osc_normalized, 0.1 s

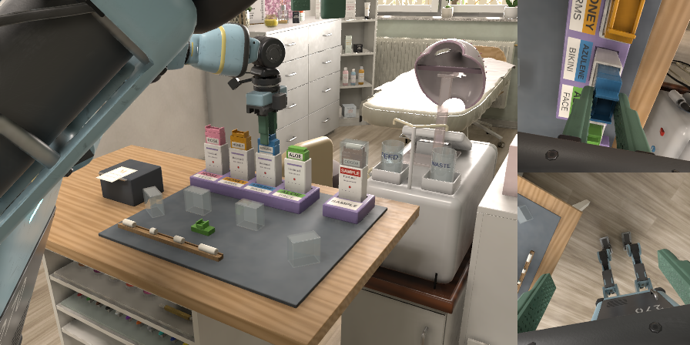R 431 33 506, 0 0 -100, 0 -100 0, 110. L 494 678 158, 0 0 -100, 69 73 0, 23. Base. Camera 288 -479 534, 14 92 -37, 99 -17 -4

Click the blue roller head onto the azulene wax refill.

[0.000, 0.000, 0.000, 0.000, 0.000, 0.000, -1.00, 0.000, -0.001, -0.003, 0.000, 0.000, 0.000, 0.76, 0.000, 0.000, 0.000]
